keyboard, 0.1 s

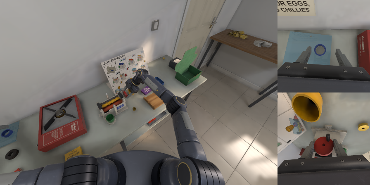R -103 668 543, -58 79 -18, 57 24 -78, 55. L -838 629 236, -28 82 50, 87 0 49, 72. Base. Camera 1558, 0 77 64, 100 0 0

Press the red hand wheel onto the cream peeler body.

R> a2 s2 x9
